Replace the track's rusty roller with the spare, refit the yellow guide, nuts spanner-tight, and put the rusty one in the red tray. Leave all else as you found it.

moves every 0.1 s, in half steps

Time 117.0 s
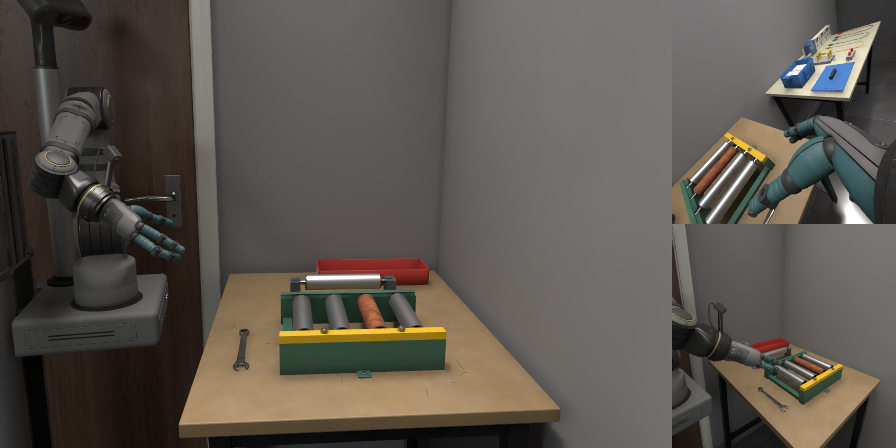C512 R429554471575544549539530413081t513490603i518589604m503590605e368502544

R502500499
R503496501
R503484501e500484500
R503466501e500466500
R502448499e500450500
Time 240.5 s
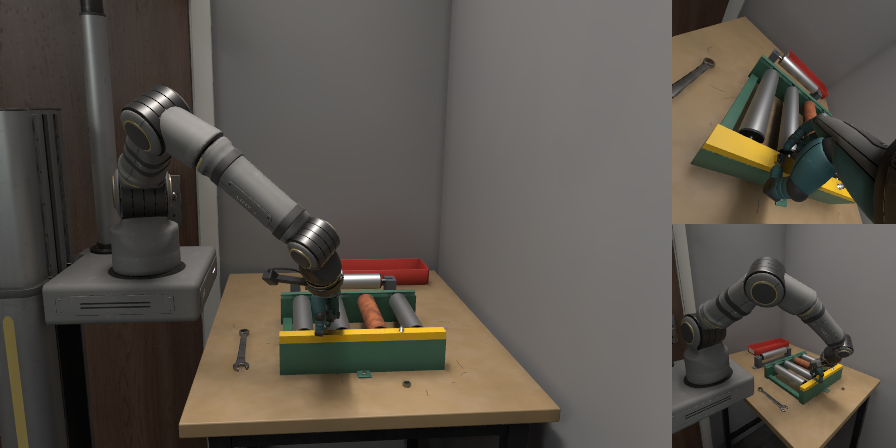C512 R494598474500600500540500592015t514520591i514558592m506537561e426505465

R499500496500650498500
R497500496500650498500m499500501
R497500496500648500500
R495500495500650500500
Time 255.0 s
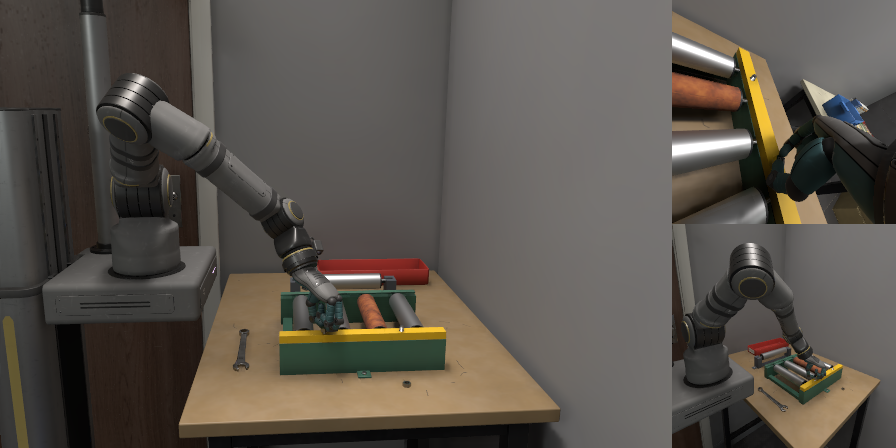C512 R494598473500600500574500433003t515526591i515547593m505538553e416501465

R496504499500358500500
R496506499500376500500
R500502498500388498500e562442581
R502500498501380496500
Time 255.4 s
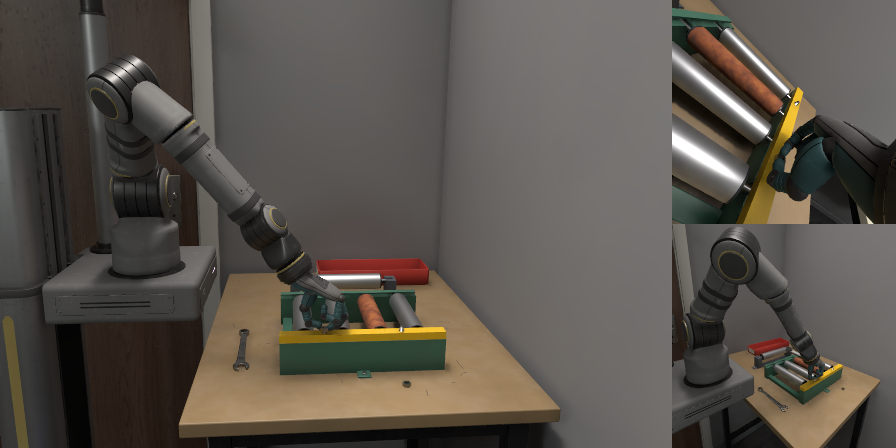C512 R494598474499600500600501500003t516527590i515548593m505538553e415493472

R502498498500366498500
R500498500500352500500
R500500500499344504500
R498502500499342504500
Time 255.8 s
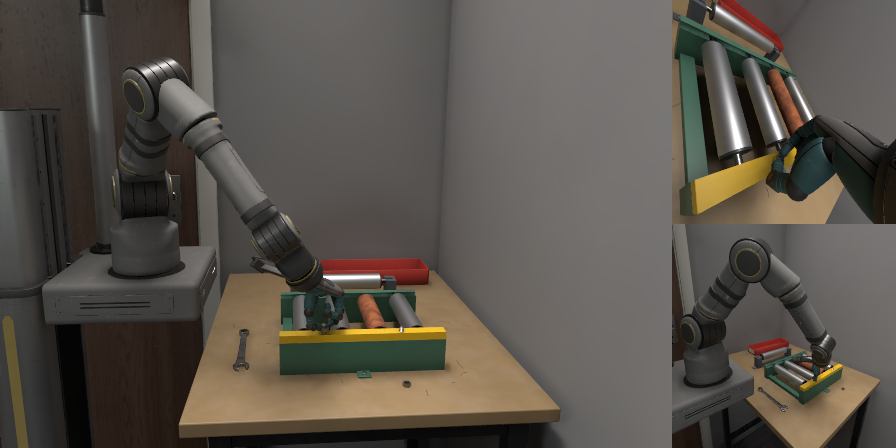C512 R494598474502600500572499570003t516526591i515547593m505538553e426495475

R498502500497342504500
R496502499498342502500
R496502499498342502500
R496502497500342502500
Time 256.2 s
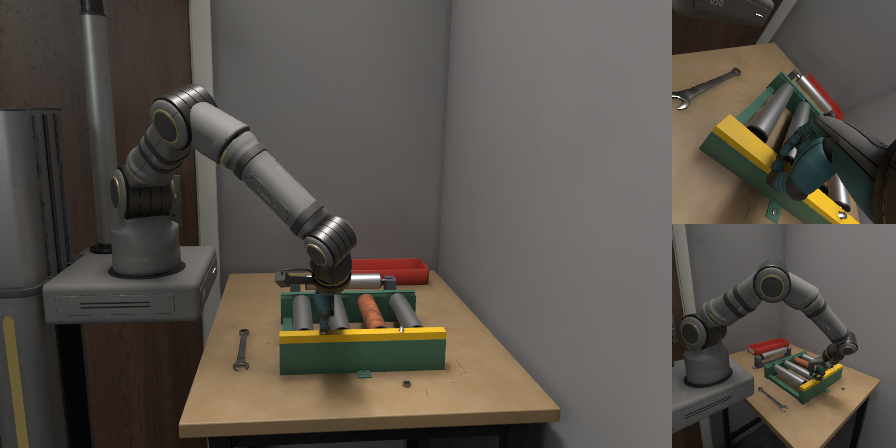C512 R494597474501600500503500600003t516527591i515547593m505538553e438506472

R498502498500348502500t500515492i503485489
R498502498500388502500t500506497i501494496
Rt500499500i500501500
Rt500498500
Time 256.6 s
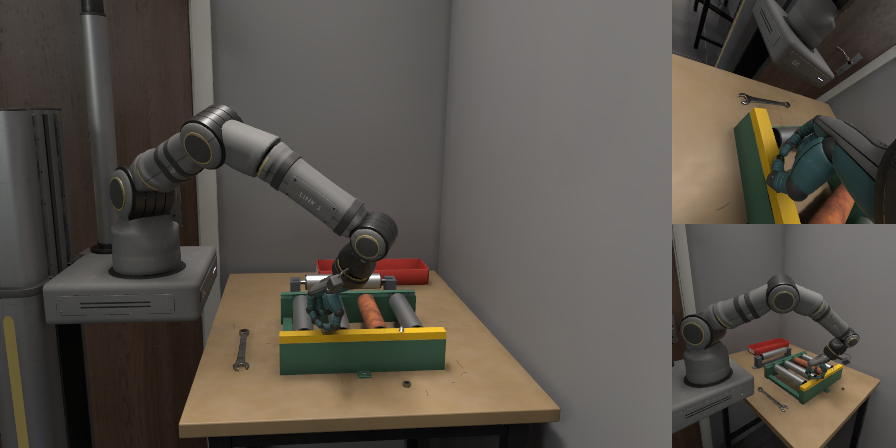C512 R493598474500600500431500573004t516527591i515548593m505538553e447513475

R500502498500498500500t500497500i500502500
R502500498500522500500t500497500i499502500
R502500498500546500500t500495500i499506499m500500501
R502500498500582500500t499493500i499512498m500499504
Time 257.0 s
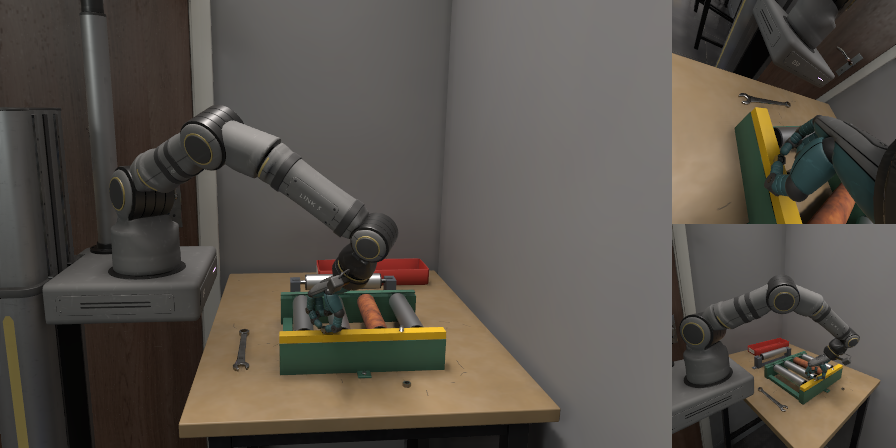C512 R493598474500600500436500577009t516523591i515551593m505538553e447513475

R502500500500614500500t499496500i499509499m500500505
R502498498500636500500t499499500i500504500m500500505
R502498498502646500500m500500505
R503498496502650500500i500499500m500499504
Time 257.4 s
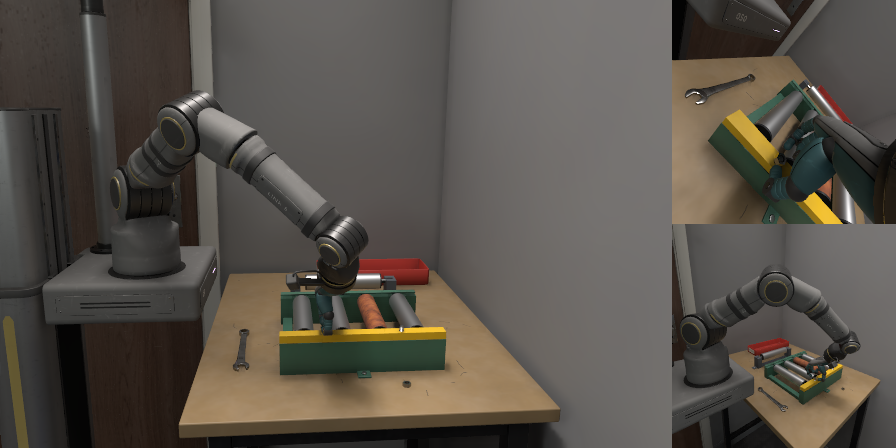C512 R493598474500600499498501600016t515520591i514559592m505537559e438506472

R501498496502650500500m500499503
R501498496500650500500
R501498496500648498500m500500501
R501500496500648498500e441446533
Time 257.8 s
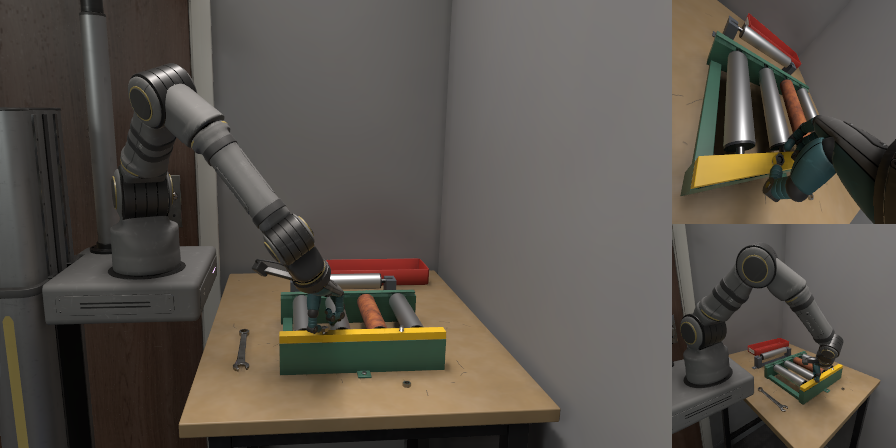C512 R494598474500600500572500569015t515520591i514559592m505536562e426495474

R499502494500644500500
R492506497499636504500e417508459
R488506496499624504500e410546421
R490498497500620502500e428564416
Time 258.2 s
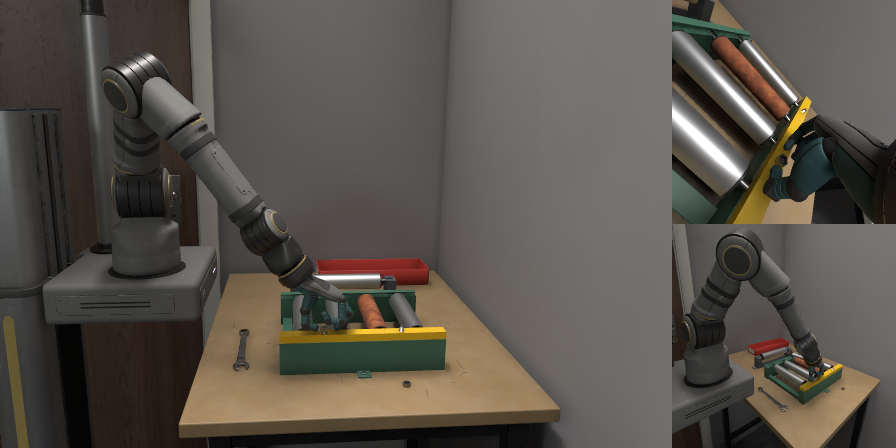C512 R493599474499600501600501500015t515520591i514559592m505537562e415494472

R497490494498626500500e476556440
R503490494498636498500e530542470
R501494496498644498500e574534492
R500498498496648499500
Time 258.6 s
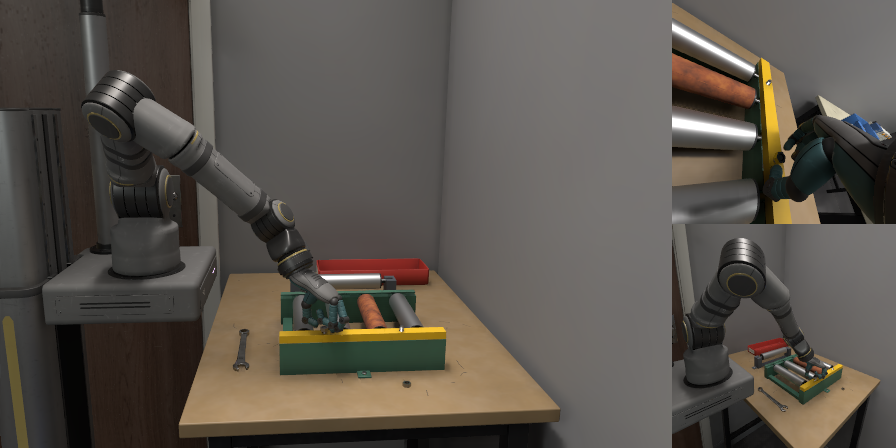C512 R493598473500600502575501434015t515520591i514558592m505537562e415502464

R498498500496648499500e611538515
R498500502496650501500
R497500504498650502500
R499500504498650502500e594558521
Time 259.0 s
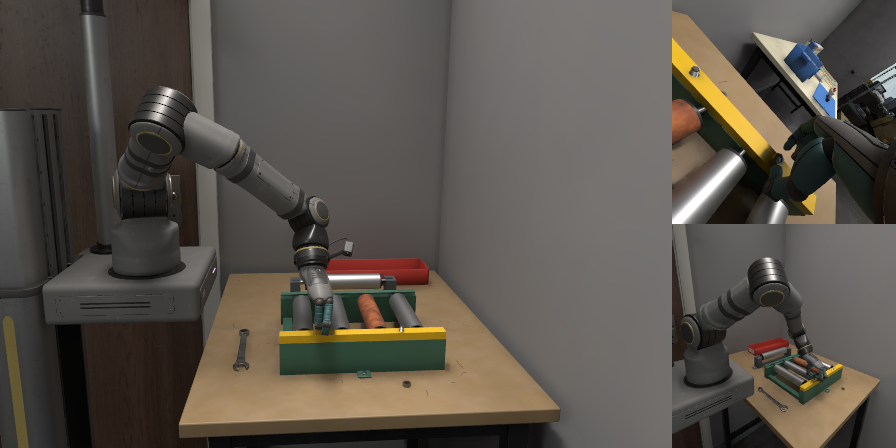C512 R492598473501600501503501400015t515520591i514558592m505537562e431508466

R501500506500648502500
R501500506500648502500
R501500504500648502500
R501500504500648502500e540558505
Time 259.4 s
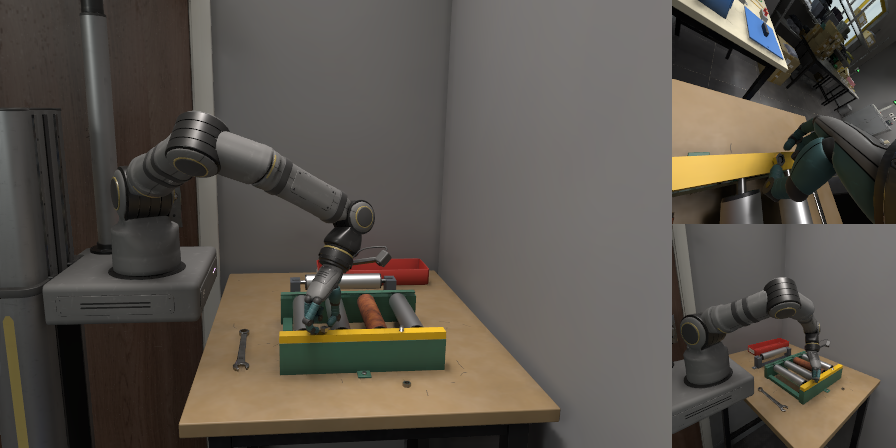C512 R492598474501600501436501423015t515520591i514558592m505537562e443517469

R502500502500648502500
R502500502500648502500
R502498502500648502500
R504498501500650500500e478532469
